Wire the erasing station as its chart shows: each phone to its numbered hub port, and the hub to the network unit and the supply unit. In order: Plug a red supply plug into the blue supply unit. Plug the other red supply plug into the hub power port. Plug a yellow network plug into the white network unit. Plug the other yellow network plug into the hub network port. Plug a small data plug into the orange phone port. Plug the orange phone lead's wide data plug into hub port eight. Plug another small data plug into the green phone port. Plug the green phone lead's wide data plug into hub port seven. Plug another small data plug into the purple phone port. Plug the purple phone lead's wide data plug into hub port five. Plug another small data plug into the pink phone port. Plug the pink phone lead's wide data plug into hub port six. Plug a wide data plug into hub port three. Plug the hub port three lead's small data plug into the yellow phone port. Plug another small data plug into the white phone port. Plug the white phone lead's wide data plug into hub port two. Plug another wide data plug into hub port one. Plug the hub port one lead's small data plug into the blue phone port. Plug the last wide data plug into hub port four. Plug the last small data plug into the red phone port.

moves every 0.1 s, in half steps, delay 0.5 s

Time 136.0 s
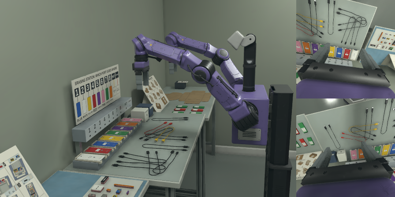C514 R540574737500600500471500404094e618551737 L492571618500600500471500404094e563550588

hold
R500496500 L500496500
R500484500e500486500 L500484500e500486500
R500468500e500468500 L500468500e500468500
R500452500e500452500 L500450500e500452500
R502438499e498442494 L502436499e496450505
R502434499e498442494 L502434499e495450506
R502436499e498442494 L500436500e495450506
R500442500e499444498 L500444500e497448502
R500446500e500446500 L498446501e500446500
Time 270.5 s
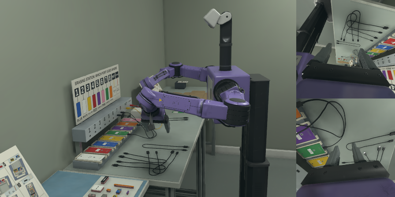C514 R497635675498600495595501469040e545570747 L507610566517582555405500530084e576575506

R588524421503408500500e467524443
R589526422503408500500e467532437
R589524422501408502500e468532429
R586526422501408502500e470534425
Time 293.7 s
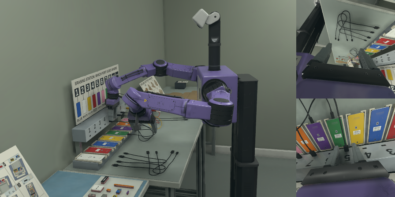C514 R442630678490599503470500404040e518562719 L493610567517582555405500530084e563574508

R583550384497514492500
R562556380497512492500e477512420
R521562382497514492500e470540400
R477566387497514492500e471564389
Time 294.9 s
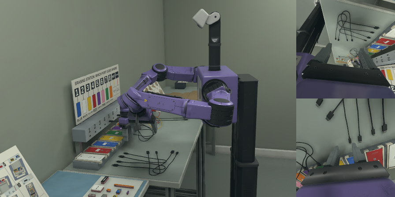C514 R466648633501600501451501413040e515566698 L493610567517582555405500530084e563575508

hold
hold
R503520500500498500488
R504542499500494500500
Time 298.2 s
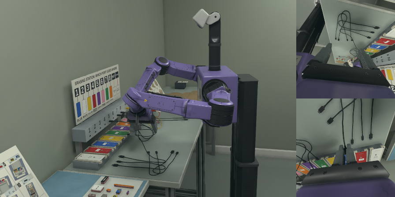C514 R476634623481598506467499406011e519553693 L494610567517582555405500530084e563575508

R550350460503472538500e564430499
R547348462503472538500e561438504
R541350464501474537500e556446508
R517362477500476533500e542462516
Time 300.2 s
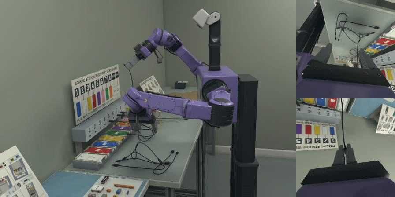C514 R473545614424563486518500402011e538523701 L494610567517582555405500530084e563575508

R500418500
R500448500
hold
hold
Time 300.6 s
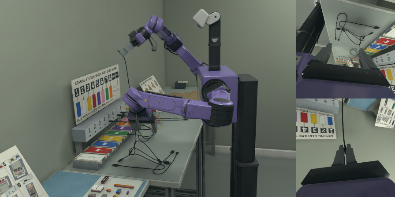C514 R467525616422560483521500402011e539522698 L494610567517582555405500530084e563575508

hold
hold
hold
hold
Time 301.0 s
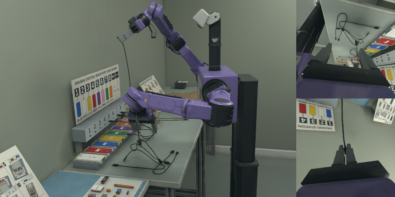C514 R467512616421559482522500402011e542521690 L494610567517582555405500530084e563575508

hold
R510498513
R519498528
R533498547
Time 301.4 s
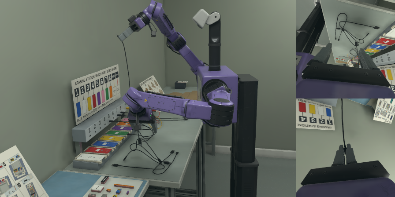C514 R467510616421559482522500402011e542520690 L494610567517582555405500530084e563575508

R541498561500498500500
R548498569e512488586
R550498570e516492584
R550498570e518494580
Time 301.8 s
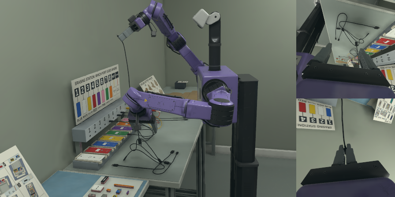C514 R467510616421559482522500402011e542520690 L494610567517582555405500530084e563575508

R549498568e522496576
R550496570e526498573
R550496570e528502569
R550496570e529504568
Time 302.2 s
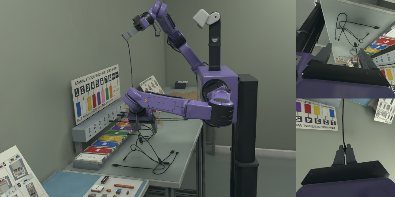C514 R472509623421558482522500403011e544518703 L494610567517582555405500530084e563575508

R549498568e528504564
R543498560e527506555
R536498548e523506543
R523498530
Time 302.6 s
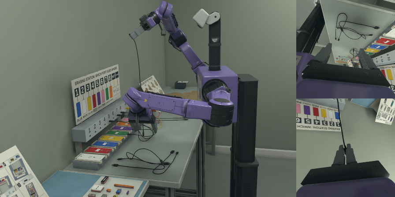C514 R481509636421558481523500403011e548517716 L494610567517582555405500530084e563575508

hold
hold
hold
hold
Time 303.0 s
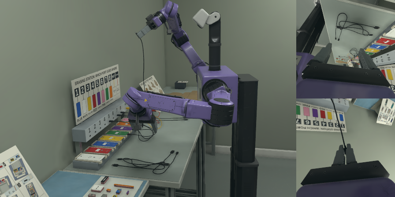C514 R489509647421558481523500403011e552518727 L494610567517582555405500530084e563574508

hold
hold
hold
hold
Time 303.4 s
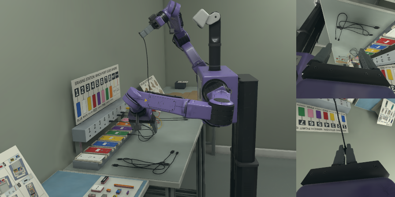C514 R492508651421559481523500403011e554519731 L494610567517582555405500530084e563575508

hold
hold
hold
hold
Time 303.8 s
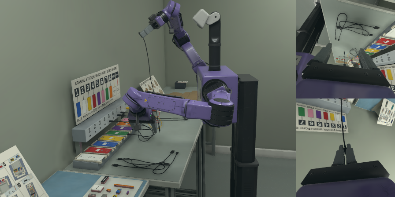C514 R492508651421559482523500403011e554519731 L494610567517582555405500530084e563575508

hold
hold
hold
hold
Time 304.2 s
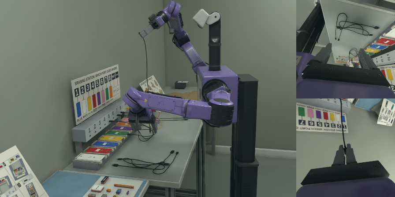C514 R492508651421559482523500403011e554519731 L494610567517582555405500530084e563575508

hold
hold
hold
hold
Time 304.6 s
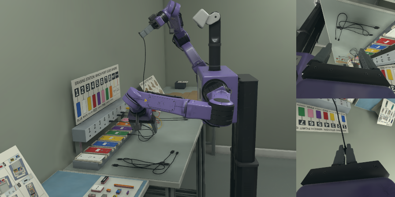C514 R492508651421559482523500403011e554519731 L494610567517582555405500530084e563575508

hold
hold
hold
hold
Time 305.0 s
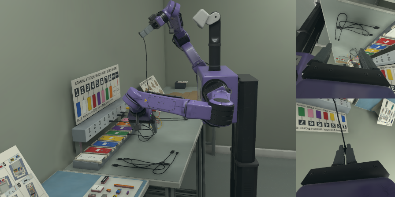C514 R492508651421559482523500403011e554519731 L494610567517582555405500530084e563575508

hold
hold
hold
hold
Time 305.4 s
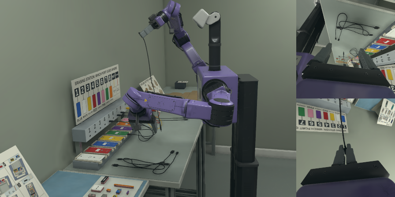C514 R492508651421559482523500403011e554519731 L494610567517582555405500530084e563575508

hold
hold
hold
hold
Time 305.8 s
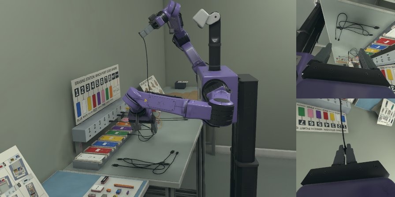C514 R492508651421559482523500403011e554519731 L494610567517582555405500530084e563575508

hold
hold
hold
hold
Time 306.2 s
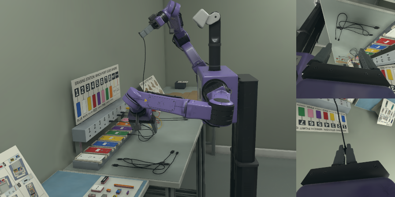C514 R492508651421559482523500403011e554519731 L494610567517582555405500530084e563575508

hold
hold
hold
hold
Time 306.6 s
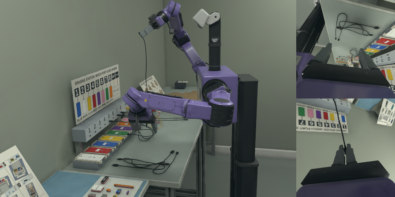C514 R492508651421559482523500403011e554519731 L494610567517582555405500530084e563575508

hold
hold
hold
hold
